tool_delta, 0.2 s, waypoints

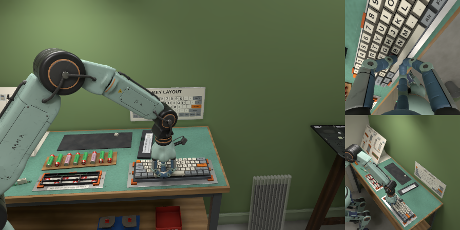R -29 674 721, -1 100 0, 7 0 -100, 10, tips 0 -21 147, 7 5 147, -7 5 147. Base. Camera 716, 0 50 86, 100 -1 0

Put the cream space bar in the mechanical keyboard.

R500500499500500500501t500499500i501501500m499501500 B500500500
